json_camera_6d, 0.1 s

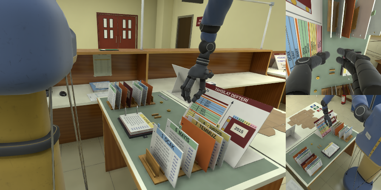R 250 17 914, -22 94 26, -90 -9 -43, 19, tips 0 -22 177, 15 20 178, -15 20 178. Base. Camera 1333, 3 -94 -33
{"arm": {"position": [0.250, 0.017, 0.914], "rotation": [0.385, 0.324, -0.864, -0.897, -0.090, -0.434], "gripper": 0.019, "thumb": [0.000, -0.022, 0.177], "index": [0.015, 0.020, 0.178], "middle": [-0.015, 0.020, 0.178]}, "base": [0.000, 0.000, 0.000]}

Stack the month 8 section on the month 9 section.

{"arm": {"position": [0.272, 0.045, 0.874], "rotation": [0.378, 0.317, -0.870, -0.911, -0.041, -0.411], "gripper": 0.019, "thumb": [0.000, -0.022, 0.177], "index": [0.015, 0.020, 0.178], "middle": [-0.015, 0.020, 0.178]}, "base": [0.000, 0.000, 0.000]}
